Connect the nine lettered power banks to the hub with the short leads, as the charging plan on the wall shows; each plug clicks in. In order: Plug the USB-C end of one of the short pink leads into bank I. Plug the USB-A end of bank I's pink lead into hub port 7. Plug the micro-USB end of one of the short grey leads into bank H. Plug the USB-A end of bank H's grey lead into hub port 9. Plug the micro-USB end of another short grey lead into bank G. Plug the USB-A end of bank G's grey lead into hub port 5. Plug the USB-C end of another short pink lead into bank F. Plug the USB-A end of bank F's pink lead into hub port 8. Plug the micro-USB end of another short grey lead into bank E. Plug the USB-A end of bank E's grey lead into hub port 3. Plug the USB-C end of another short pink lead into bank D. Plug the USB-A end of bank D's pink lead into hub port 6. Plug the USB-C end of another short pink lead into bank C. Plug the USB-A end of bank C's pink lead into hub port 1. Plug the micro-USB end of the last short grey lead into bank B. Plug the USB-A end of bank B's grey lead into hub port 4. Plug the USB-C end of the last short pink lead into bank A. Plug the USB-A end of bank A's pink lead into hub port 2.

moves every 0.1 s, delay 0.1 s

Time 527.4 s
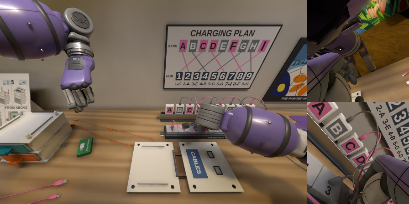C532 R560596346543590512516480597000t511540624i516555626m506545563r490543556e599556274 L446549316500600500476500597015t517475607i517432608m507457574r490460566e408506280 E500533

R500513498504510499500e491507506
R500514498504510499500
R501514499503509499500
R501515498502509499500
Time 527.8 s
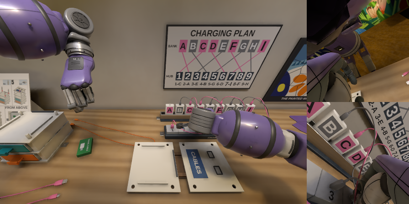C532 R560597346545588513529471591000t508541624i516555626m506545563r490543556e596558277 L446549316500600500476500597015t517475607i517432608m507457574r490460566e408506280 E500533

R501515498502508499500
R502515498500506499500
R503514499499502499500
R503508499495492500500
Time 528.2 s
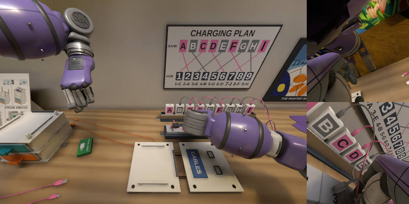C532 R559598346548587512537467587000t506544622i516556627m506545563r490543556e592561279 L446549316500600500476500597015t517475607i517432608m507457574r490460566e409506280 E500533

R504503499492483501500
R504503499493486502500
R503504500
R502504500
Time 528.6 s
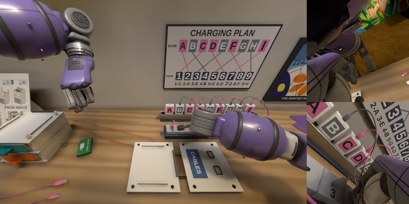C532 R559598346545588514524473593000t507543623i516556627m506545563r490543556e597559276 L446549316500600500476500597015t517475607i517432608m507457574r490460566e408506280 E500533

R502504500499499500500
hold
hold
R501502500497497500500t510526488i506468484
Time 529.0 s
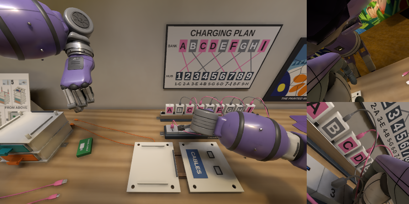C532 R559598346544588515523473594000t508543623i516556627m506545563r490543556e597559276 L446549316500600500476500597015t517475607i517432608m507457574r490460566e408506280 E500533

R501499500495494500500t510522491i505472487
Rt509515494i503479491m500499502r500499502
Rt508501499i501494497m500498507r500499505
Rt506492501i499505500m500499507r500496508
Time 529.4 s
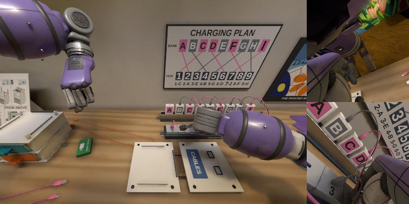C532 R560597346544589513518477596000t510542623i519556627m506545564r490543556e598558275 L446549316500600500476500597015t517475607i517432608m507457574r490460566e408506280 E500533

Rt505491501i496505498m500500506r500498508
Rt505491501i498504498m500500506r500499508
Rt502495501i498502499m500500502r500501507
Rt500498500i499501500m500500502
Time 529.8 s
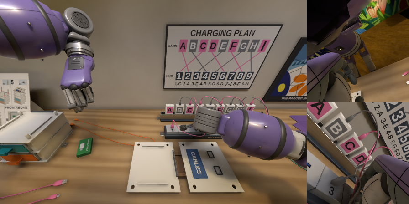C532 R560597346544589513518477596004t516533624i516561625m506544573r490540566e598557275 L446549316500600500476500597015t517475607i517432608m507457574r490460566e408506280 E500533

R500501500t499495500i499504500m500500501
R499499500t500493500i500505500r499500501
R498497500499499499500t500492500r499500500
R496494500497497496500r499500499
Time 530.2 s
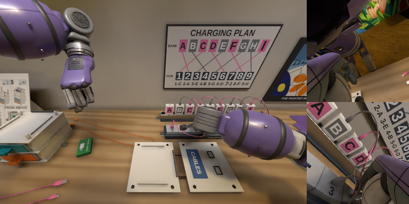C532 R559597346544589513518477596011t515528624i515565625m506544574r490541569e598557275 L446549316500600500476500597015t517475607i517432608m507457574r490460566e408506280 E500533

R495492501495496492500t500499500r500500498e494491509
R494491501493494489500t500502500r501500498
R494490502491492487500r501500498
R495493501492493488500
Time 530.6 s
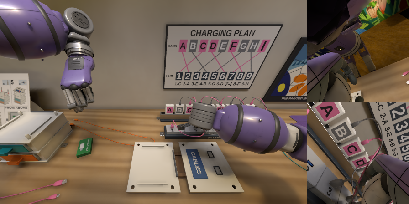C532 R558593346553584510509483598014t515526624i516566625m506544574r490541567e596555278 L446549316500600500476500597015t517475607i517432608m507457574r490460566e408506280 E500533

R497495501494496491500t500502500i500499500r500500498
R498497501497498495500m500500499r500500498
Rm500500498r500500498
Rt500501500i500499500r500500498
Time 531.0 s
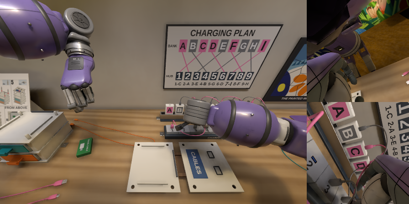C532 R557591346562578507501490599012t515528624i516565625m506544574r490541565e593553281 L446549316500600500476500597015t517475607i517432608m507457574r490460566e408506280 E500533

hold
R500499499 L501501499t500498500i500502500
R499491499 L503504494t500497499i500503499
R497480500r500500501 L507508487t500498500i500502500
R496463500 L512512477t500498499i500502499
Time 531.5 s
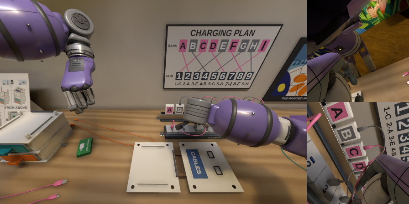C532 R556589346562578507501490599011t515529624i516565625m507544572r490541564e593552281 L447550315500600500476500597013t517473606i517434607m507457574r490460566e408506279 E500533

R498448500e499475505 L516517469t500500501i500500501e486501490
R500441499t499499500i499502500m500500502r500500502e499470505 L518519465t501500500e486502490
R504440499500501500500t499498500i499503500e500470503 L518519465t500501500i500499500e488504492
R516450496500503500500t500498500 L514516472e489509495
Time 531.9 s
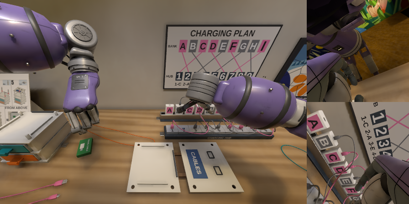C532 R556568346562578507501489599011t515528624i515565625m507544573r490541565e592544283 L454557302500600500476500597012t518472607i517434608m507457574r490460566e403507276 E500533

R531461492500506501500 L510511480e492510498
R546475488500509501500 L505506490e495509500
R556483485500511501500 Le499502500
R559488484500511500500
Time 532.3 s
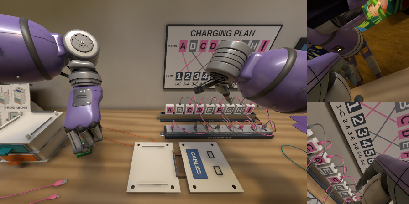C532 R570554342561579502511489599014t515527624i515567625m507544574r490541566e598536279 L457561295500600500476500597012t517472606i518434607m507457574r490460566e400510275 E500533

R557489484500511500500
R544491488500509500500
R531494492500506500500 L500500500
R516497496500503500500
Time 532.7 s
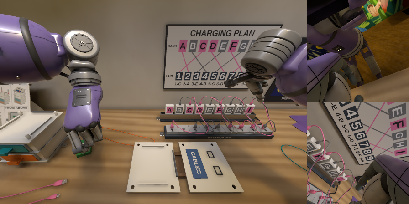C532 R591550336560579494524489596014t515527624i515567625m507544574r490541566e608535268 L457561295500600500476500597012t517472606i518434607m507457574r490460566e400510275 E500533

hold
hold
hold
hold
hold
